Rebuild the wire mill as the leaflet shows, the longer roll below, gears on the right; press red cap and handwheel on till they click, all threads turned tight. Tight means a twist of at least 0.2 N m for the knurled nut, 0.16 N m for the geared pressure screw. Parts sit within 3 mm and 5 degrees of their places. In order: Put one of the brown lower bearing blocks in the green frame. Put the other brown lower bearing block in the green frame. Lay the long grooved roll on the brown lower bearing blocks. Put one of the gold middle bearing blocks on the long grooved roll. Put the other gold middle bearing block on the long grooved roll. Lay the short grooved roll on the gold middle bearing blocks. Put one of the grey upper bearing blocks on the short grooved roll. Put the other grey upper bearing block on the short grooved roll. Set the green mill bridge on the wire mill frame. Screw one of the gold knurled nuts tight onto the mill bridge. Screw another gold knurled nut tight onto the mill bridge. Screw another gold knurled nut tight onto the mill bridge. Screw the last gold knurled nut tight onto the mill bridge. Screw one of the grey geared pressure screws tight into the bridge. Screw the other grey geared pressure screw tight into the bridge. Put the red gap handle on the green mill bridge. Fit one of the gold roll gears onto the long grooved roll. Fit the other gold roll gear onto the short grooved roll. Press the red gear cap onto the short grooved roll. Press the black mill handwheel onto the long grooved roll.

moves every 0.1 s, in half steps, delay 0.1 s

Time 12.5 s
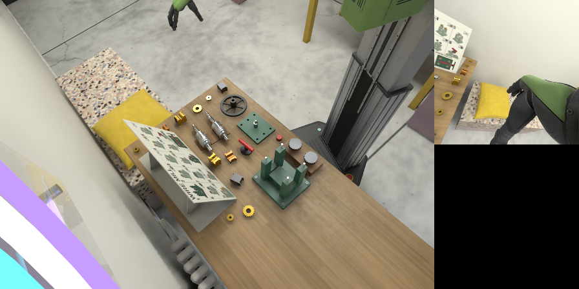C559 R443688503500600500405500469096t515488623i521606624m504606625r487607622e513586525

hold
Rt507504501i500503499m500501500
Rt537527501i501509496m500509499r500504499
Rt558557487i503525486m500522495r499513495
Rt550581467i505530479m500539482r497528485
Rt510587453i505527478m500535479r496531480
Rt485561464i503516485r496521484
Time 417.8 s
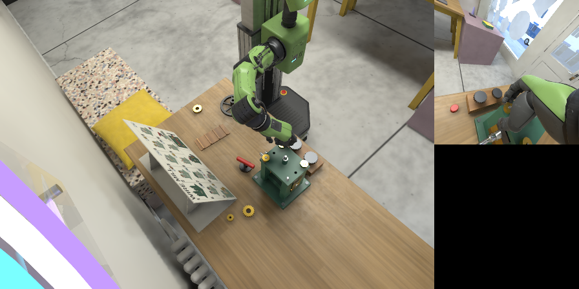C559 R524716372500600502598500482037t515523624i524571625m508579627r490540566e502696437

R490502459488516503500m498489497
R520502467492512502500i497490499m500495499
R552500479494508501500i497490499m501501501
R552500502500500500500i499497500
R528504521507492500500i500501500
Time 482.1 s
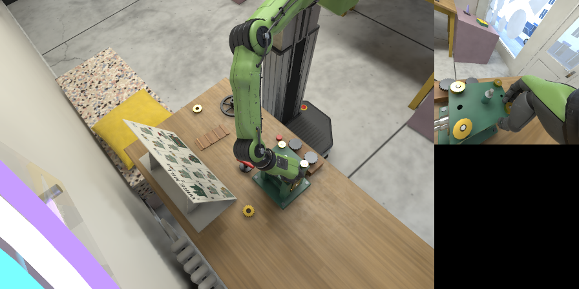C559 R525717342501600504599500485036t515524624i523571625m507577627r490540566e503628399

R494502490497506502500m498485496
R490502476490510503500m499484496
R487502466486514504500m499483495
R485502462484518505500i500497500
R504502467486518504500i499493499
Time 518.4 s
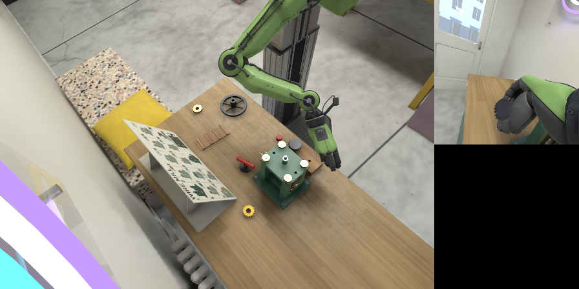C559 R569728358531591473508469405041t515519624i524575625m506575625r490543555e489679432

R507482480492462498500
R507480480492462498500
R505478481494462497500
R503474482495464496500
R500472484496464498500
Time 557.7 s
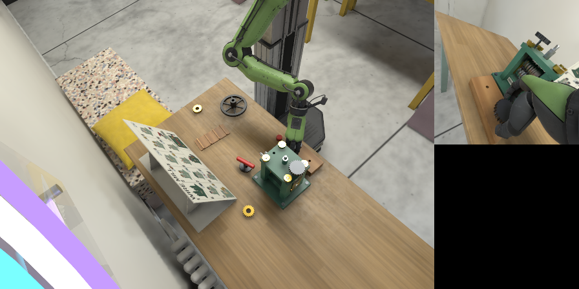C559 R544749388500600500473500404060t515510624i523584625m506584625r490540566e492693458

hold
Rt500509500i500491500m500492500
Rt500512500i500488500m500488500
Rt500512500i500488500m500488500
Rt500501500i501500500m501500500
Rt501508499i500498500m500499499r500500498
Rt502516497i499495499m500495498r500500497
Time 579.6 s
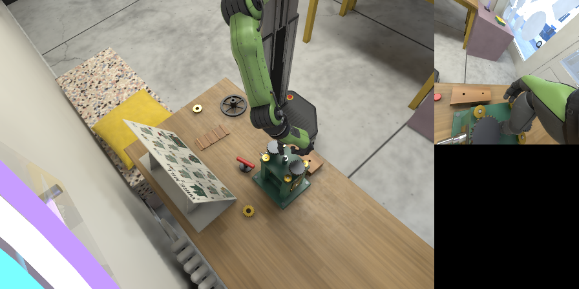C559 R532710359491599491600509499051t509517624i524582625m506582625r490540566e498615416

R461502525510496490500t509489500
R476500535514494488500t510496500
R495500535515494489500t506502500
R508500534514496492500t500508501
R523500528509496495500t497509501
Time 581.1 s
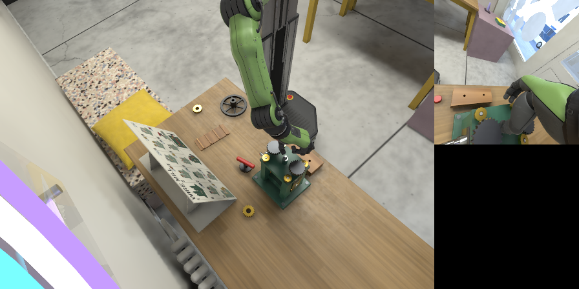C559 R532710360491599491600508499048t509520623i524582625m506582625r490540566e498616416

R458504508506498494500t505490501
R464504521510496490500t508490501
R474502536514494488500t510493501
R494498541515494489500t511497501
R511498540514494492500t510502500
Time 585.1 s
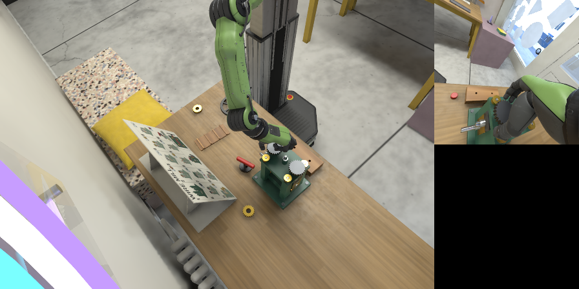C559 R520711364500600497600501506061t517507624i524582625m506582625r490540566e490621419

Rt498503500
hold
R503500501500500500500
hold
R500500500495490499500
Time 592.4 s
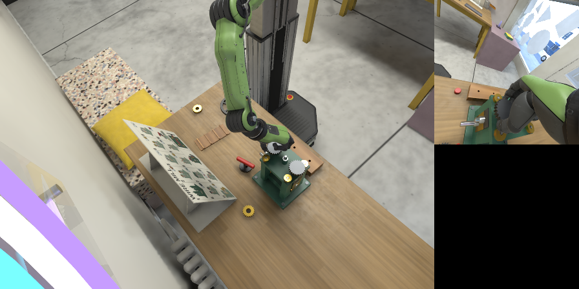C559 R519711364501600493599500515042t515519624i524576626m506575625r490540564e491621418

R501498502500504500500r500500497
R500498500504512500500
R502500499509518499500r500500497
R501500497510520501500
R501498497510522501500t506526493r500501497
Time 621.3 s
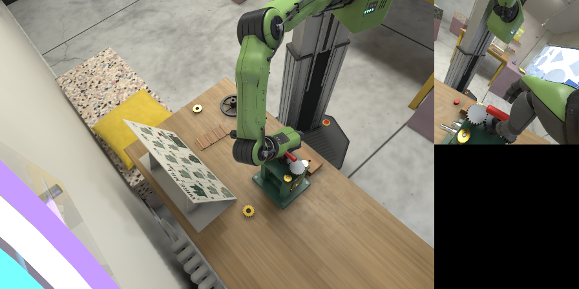C559 R522693355520597513583476551057t515511624i523583626m506583626r490540566e504615392

R395522531510534497500
R409546543511534498500
R424562553511532503500
R437572559512530505500
R447576563512532505500
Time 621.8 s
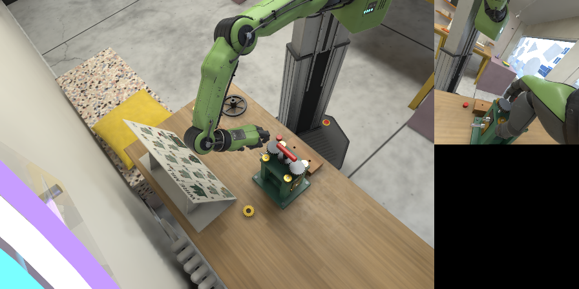C559 R499701364526595514593471524059t515510624i523584626m506584626r490540566e493626401

R447578563507534505500
R443576565505536504500
R436568565500540504500
R430562563499544505500
R424558565497546506500
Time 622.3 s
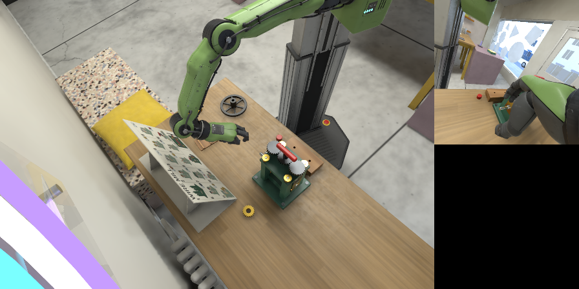C559 R484721381528595511596473491059t515510624i523584626m506584626r490540566e482638417

R422554564495546507500
R422552564496544509500
R425552566498542513500
R428552567502540515500
R429552569504540519500
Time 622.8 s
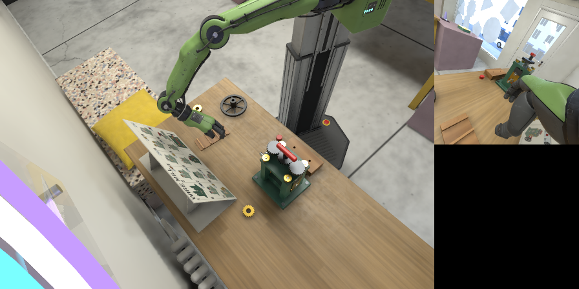C559 R463735399522597498586479453059t515510624i523584626m506584626r490540566e476650438

R429552569506538522500
R434550566507532524500
R449536552508524521500
R465522534506516515500
R481510516
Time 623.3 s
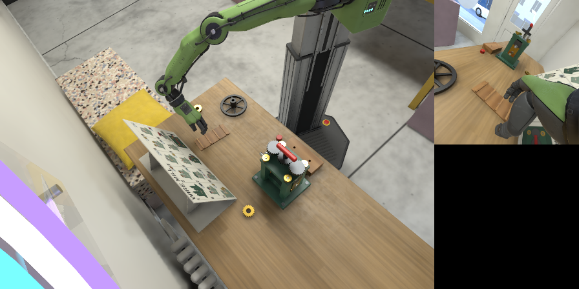C559 R445748416504600499569496427059t515510624i523584626m506584626r490540566e476657451

R496504505502502503500
hold
hold
B500500501
B500500511
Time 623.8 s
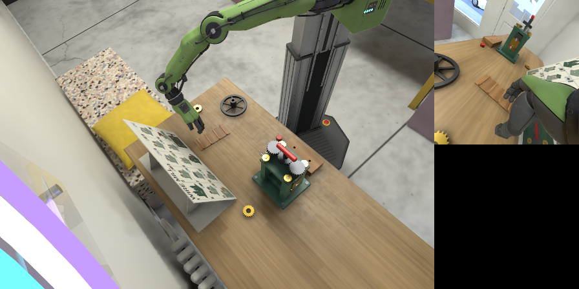C559 R443750418500600500566500425059t515510624i523584626m506584626r490540566e476657452

B500500528
B500500545
R502500496 B500500554
R502500496 B500500552
B500500540
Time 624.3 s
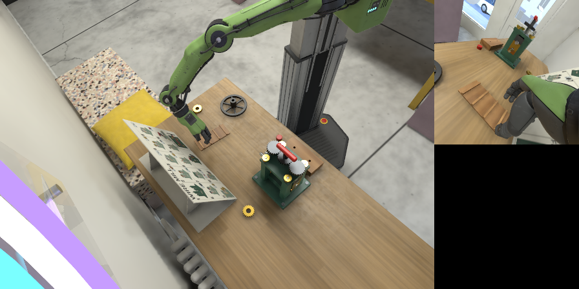C559 R451750401500600500574500433059t515510624i523584626m506584626r490540566e481657439

B500500521
B504500506
R496500505 B513500499
B525500498
B537500498
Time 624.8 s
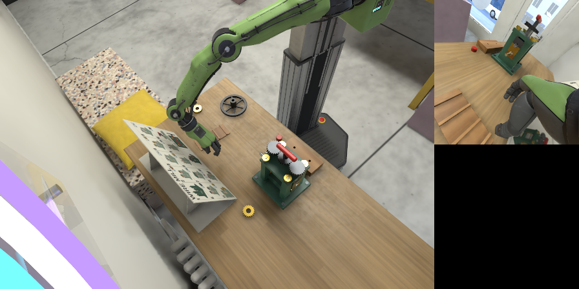C559 R459750390500600500579500439059t515510624i523584626m506584626r490540566e486657428

B547500499
B555500499
B561500499
B565500499
R502500499 B566500499
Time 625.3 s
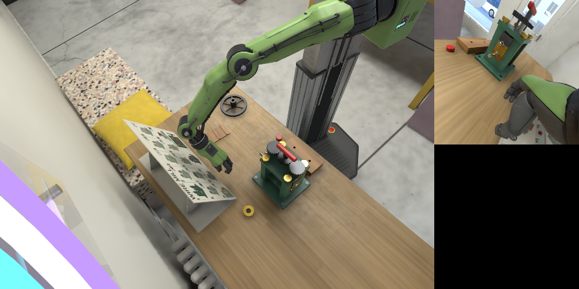C559 R473750364500600500579500439059t515510624i523584626m506584626r490540566e502657400

B565500499
B563500499
B558500499
B550500499
B540500499
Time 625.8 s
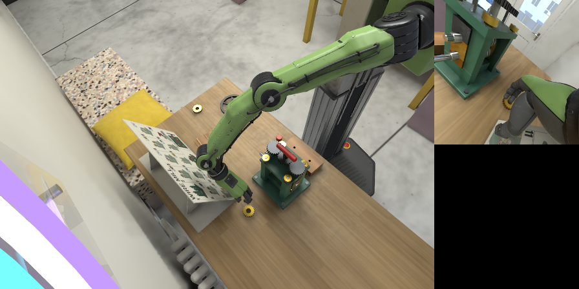C559 R488750338500600500579500438059t515510624i523584626m506584626r490540566e515657377

B529500500
B518500500
hold
hold
hold
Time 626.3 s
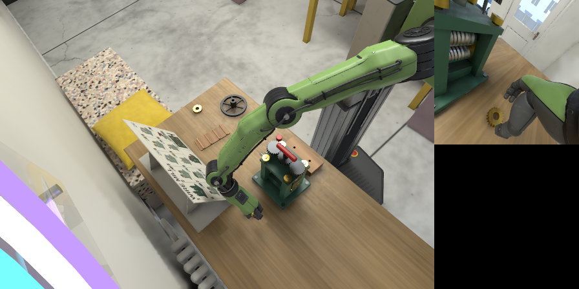C559 R495750326500600501579501438059t515510624i523584626m506584626r490540566e521657365

hold
hold
hold
hold
hold
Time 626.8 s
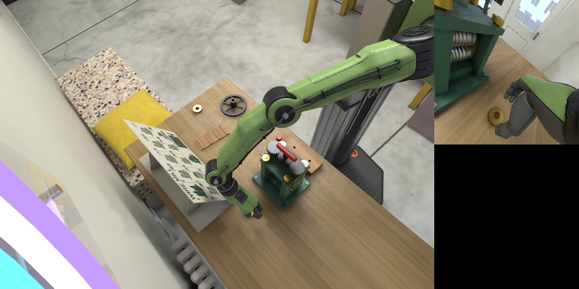C559 R495750326500600500579500438059t515510624i523584626m506584626r490540566e521657366

hold
hold
hold
R501510502500508500500t500504500m500499500
R502520503500514500500t501510500i500497500m500496499r500500499
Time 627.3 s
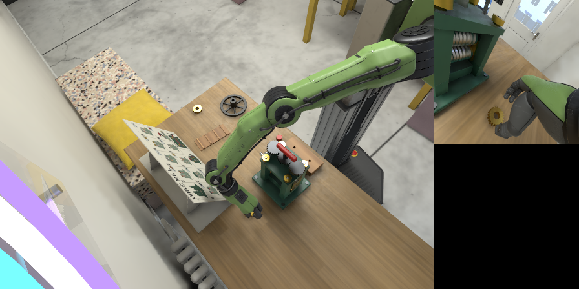C559 R495750326500600500579500438059t515510624i523584626m506584626r490540566e521657366

R502528503500520500500t500503500i500499500m500498500r500499500
R501532502500524500500t500509499i500495500m500495499r500500499
R500532500500524500500t500497500i500498500m500499500r500500501
R500530500498522501500
R500524500500518500500
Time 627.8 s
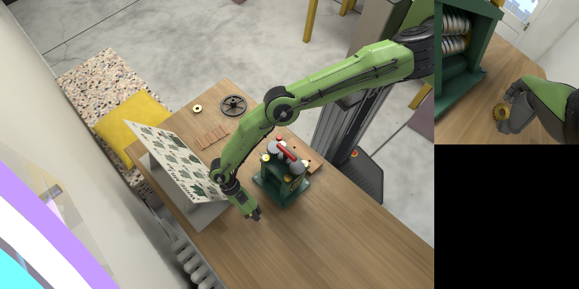C559 R495757327500600500566500425046t515518624i523580626m506579625r490540565e522661369

R502516499500514500500t500498500
R500508500
hold
hold
hold
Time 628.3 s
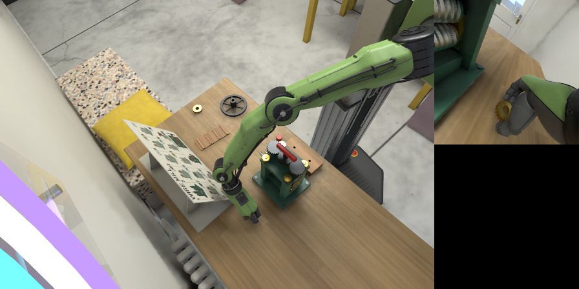C559 R495761327500600500558500419052t515514624i524581626m506580625r490540566e522664371

hold
Rt500504500i500496500m500496500
Rt500512500i500488500m500488500
Ri500488500m500488500
Rt500510500i500488500m500490500
Rt500503499i500500499m500500499r500500499
Rt501512497i499497498m500497498r500500497
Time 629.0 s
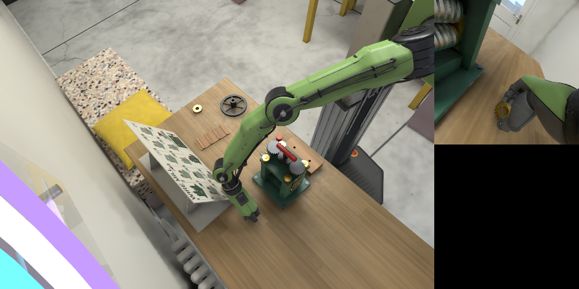C559 R495761327500600500558500419035t515521625i524571626m506571626r490540566e522664371

Rt501518495i499495498m500494497
Ri499493498m500493497r500500497
R502500499t501518496i499489498m500489497r500500497
Rr500500497
Rr500500497
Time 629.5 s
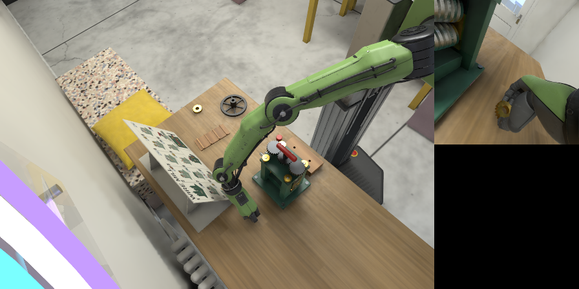C559 R495761327500600500558500419033t515523624i524572625m506572625r490540562e522664371

Rt501519495r500501497
hold
Rr500501497
hold
hold
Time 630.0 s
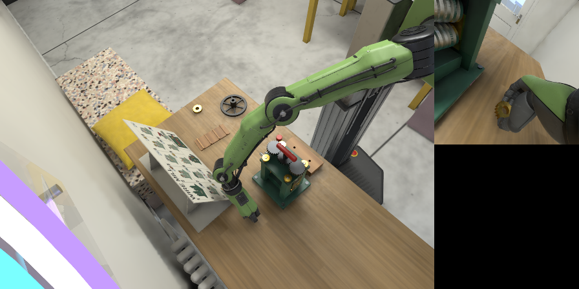C559 R495761327500600500558500419033t515523624i524571625m506571625r490542557e522664371

Rr500501499
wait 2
R501496502
R501482502e501484502
R500464500e500466500
R500452500e499456498
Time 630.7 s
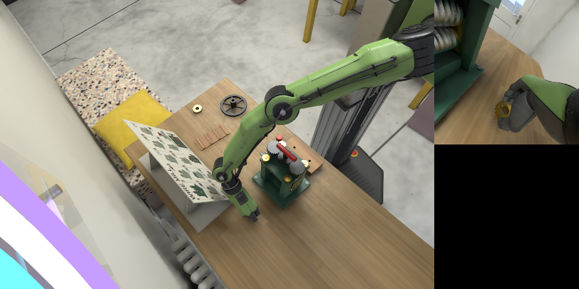C559 R495758327500600500558500419033t515523624i524571625m506571625r490543556e522662371

R503448501e499454498
R503456501e501456502
R501472502e501470502
hold
R500498500
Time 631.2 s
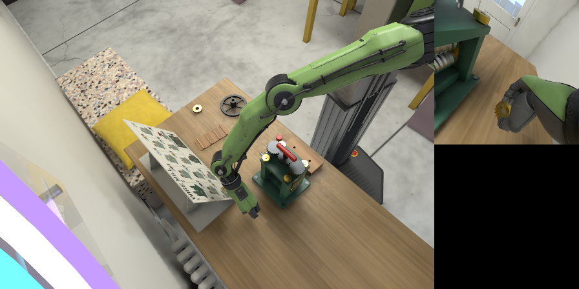C559 R495748327500600500558500419033t515523624i524571625m506571625r490543556e522651371

hold
hold
hold
B500500498
B500500491
B500500479
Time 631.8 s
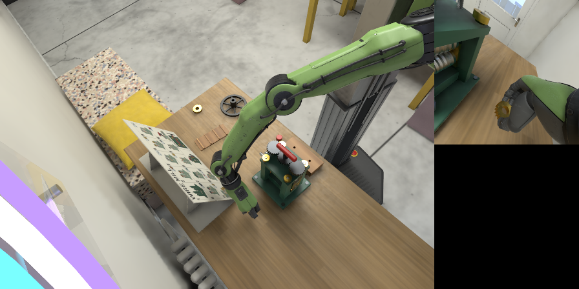C559 R495748327500600500558500419033t515523624i524571625m506571625r490543556e522651371

R499500503 B500500466
B500500454
R498498504 B500500445
R499498503 B500500436
B500500430
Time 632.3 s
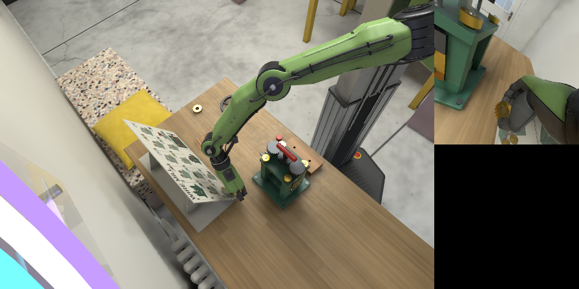C559 R483748346500600500547500412033t515523624i524571625m506571625r490543556e517651386

R501500502 B500500425
B500500423
B500500422
B500500423
R500498500t503519495r500501500 B500500426
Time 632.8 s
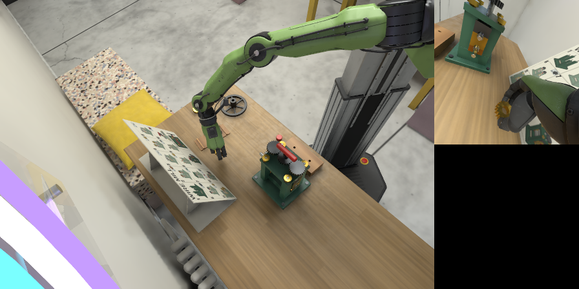C559 R469748390500600500521500402033t515523624i524571625m506571625r490543556e512651419

B500500432
B500500440
B500500449
R501498497 B500500459
B500500470
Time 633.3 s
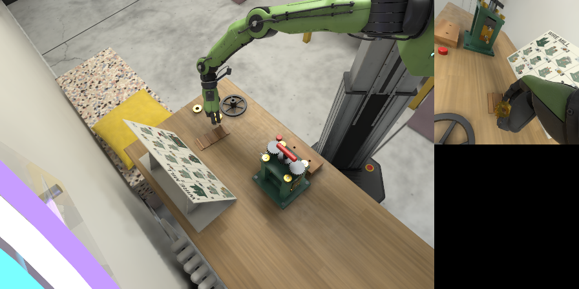C559 R467748429500600500497500400033t517523624i524571625m506571625r490543556e516651447

B500500483
R500500496t500519495
hold
hold
hold
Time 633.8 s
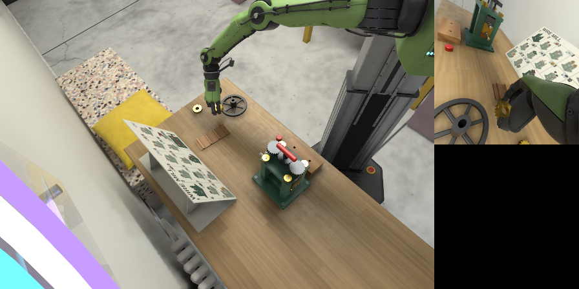C559 R468748438500600500491500400033t516523624i524571625m506571625r490543556e518651454

hold
R509498488496506493500
R516496472491512484500
R523494456487520473500
R530494448483524466500
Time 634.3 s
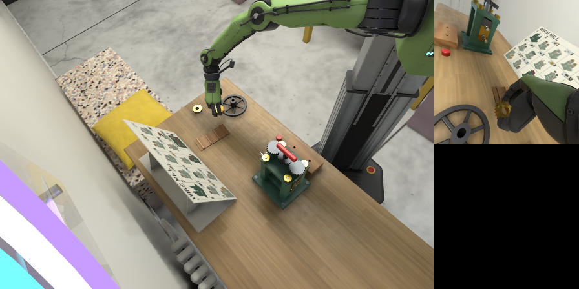C559 R469748435506600497487498401033t516523624i524571625m506571625r490543556e517652453

R532494447482526464500
R532494451481528463500
R531494454481528463500
R530494452481526463500
R531494450482524462500
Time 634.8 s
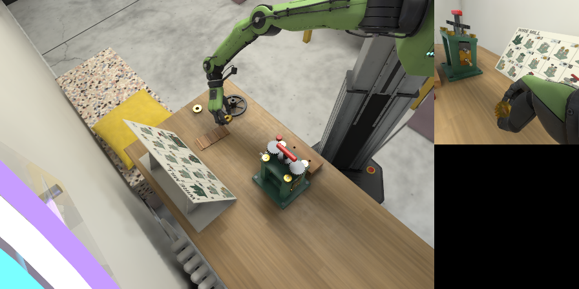C559 R478746421534591476461490408033t516523624i524571625m506571625r490543556e519656452

R532494447483522459500
R532492444483522459500
R533490441482520457500
R533490441484518456500
R532492444485518458500
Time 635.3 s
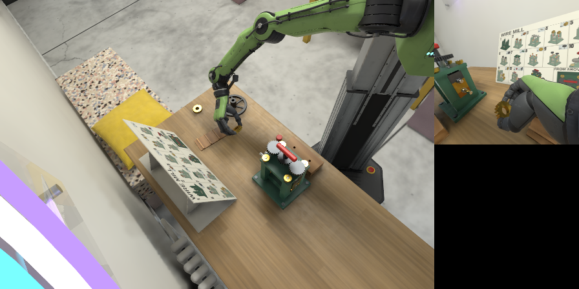C559 R488744405557567453440495420033t516523624i524571625m506571625r490543556e522662451

R532496451485518458500
R530500457484520456500
R530504464482520457500
R530510469481520460500
R533514469481518460500
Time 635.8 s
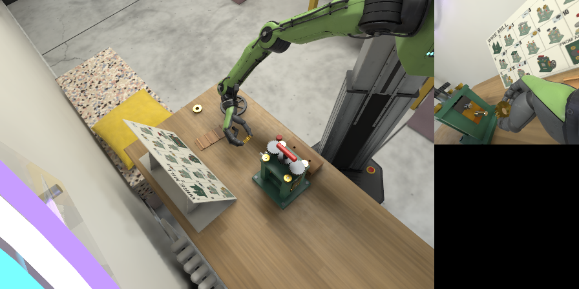C559 R496742392568533434428511432033t516523624i524571625m506571625r490543556e527672449

R534516471481518460500
R528514477484514468500
R520510483489508481500
R511504491495504491500
hold
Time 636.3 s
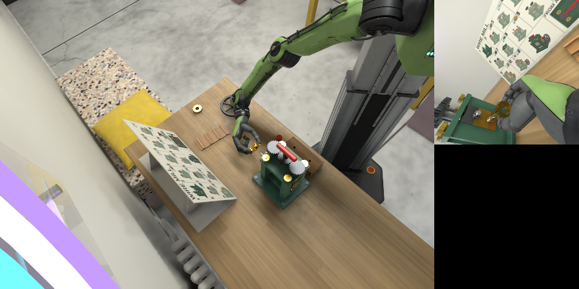C559 R504744385563501422424524439033t515523624i524571625m506571625r490543556e535683443

hold
hold
hold
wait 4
R503498494498500501500
R506498487498498504500
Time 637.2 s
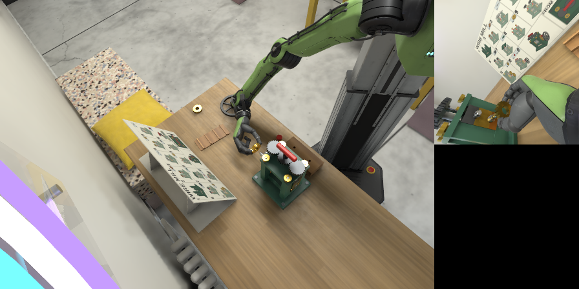C559 R504744384563500422425524439033t515523624i524571625m506571625r490543556e535684443

R510498485497498506500
R510498485497498506500
R512498481491498512500
R516498479483500519500
R518500480482500520500
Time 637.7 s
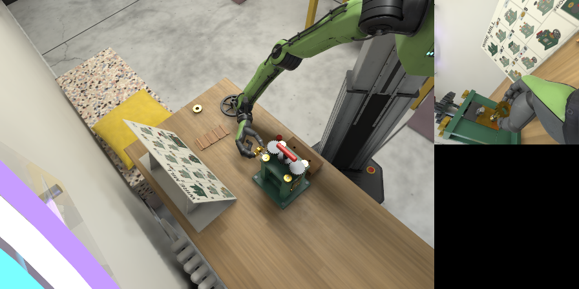C559 R507744380564501423424514437033t515523624i524571625m506571625r490543556e536685442

R518500480485500518500
R518498480488500516500
R517500481489500513500
R513498486492500509500
R508498491496500505500
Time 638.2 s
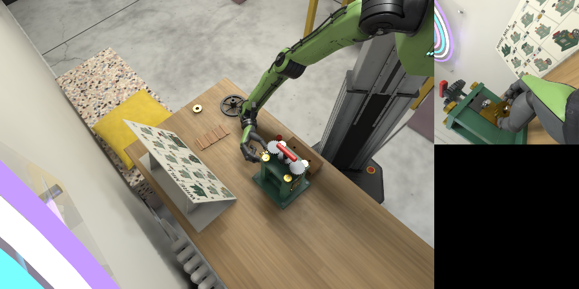C559 R511744375564501423423495436033t515523624i524571625m506571625r490543556e539689436

R507500492498500504500
R506500494498500504500
hold
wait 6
R502500499
R501500497499500498500
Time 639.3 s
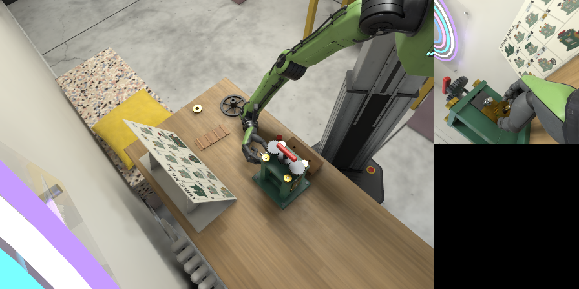C559 R512744373564501423424491436033t515523624i524571625m506571625r490543556e540690435

R502500496
R503500498499500498500
R503500498
R504500495498500501500
R507500492497500502500
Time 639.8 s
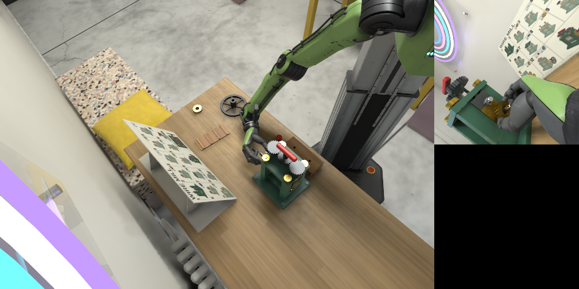C559 R513744373564500423423492436033t515523624i524571625m506571625r490543556e540691435

R507500492498500504500
R506500494498500504500
R506500494
R506500494498500501500
R508500493498500504500
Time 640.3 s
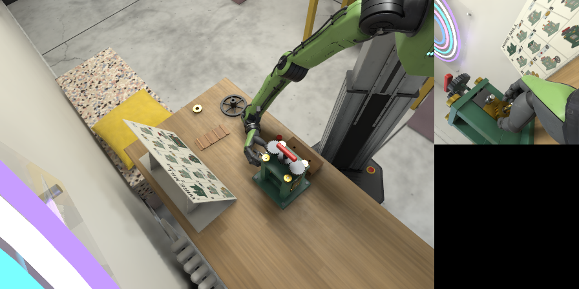C559 R515744371564499423423488437033t515523624i524571625m506571625r490543556e541691434

R506498494
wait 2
Rt501510498i499496499m500495498
Rt501500500i500501500m500499500
Rt500499500i500502500m500501500
Rt500498500i500503500m500503500
Rt500497500i500504500m500504500
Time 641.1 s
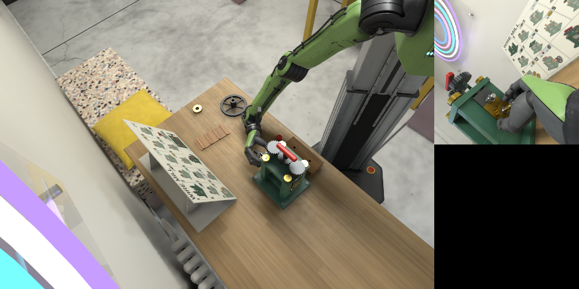C559 R515744370564500423424486437036t516521624i524572625m506572625r490543556e541692434

R502500499t500492500i500507500m500508500r500499502
Ri500506500r500499505
Rr500499505
Rr500499505
Rr500499504
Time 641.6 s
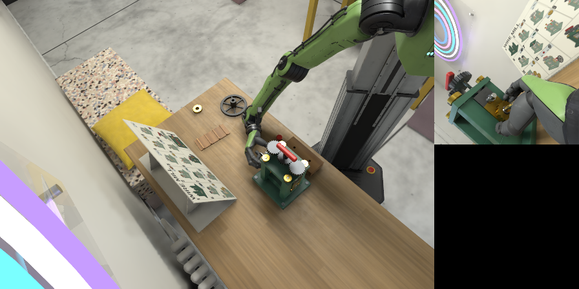C559 R515744370564500423424486437053t515513624i524580625m506580625r490542561e541692434

Rr500498504
hold
Rr500499502
hold
hold
R487500517507500492500t500497500i500504500m500503500
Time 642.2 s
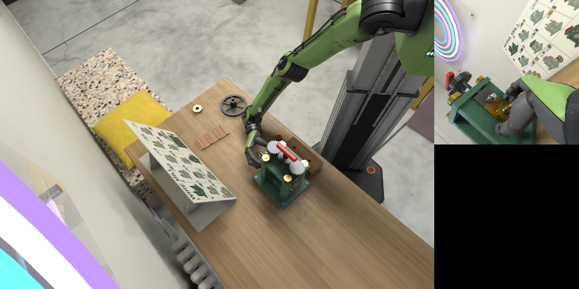C559 R515744370564500423424486437053t515512624i524580625m506581625r490540566e541692434

R471500538515500482500
R452500558526500473500
R440494565533500474500
R433480560535494496500
R430468550534488522500
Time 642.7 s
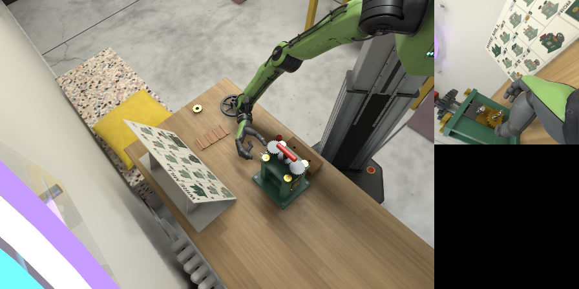C559 R504743382565504424424513436059t515510624i524584625m506583625r490540566e536686440

R432464542530482536500
R437466539529480541500
R438472545527482542500
R435478556525484543500
R431484572524488542500
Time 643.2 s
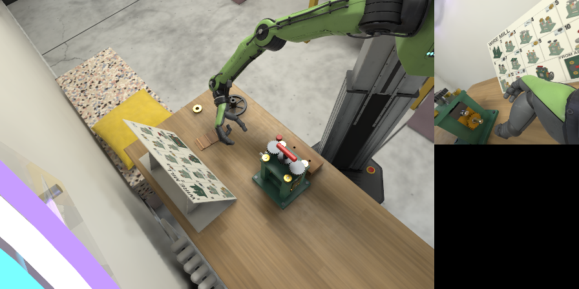C559 R487737396566546441431507428059t515510624i524584625m506583625r490540566e522666447

R431488584524492542500
R432490590526494541500
R434490589526496541500
R435488584527494542500
R435486579529492541500
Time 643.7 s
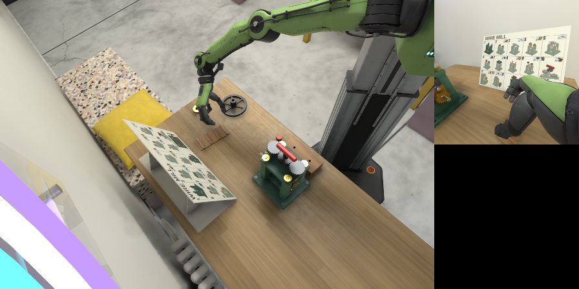C559 R467735419545580461435499424059t515510624i524584625m506583625r490540566e517657447

R434482573531490542500
R434480570531490542500
R435480572531490542500
R440480576532492539500
R455484566524496530500
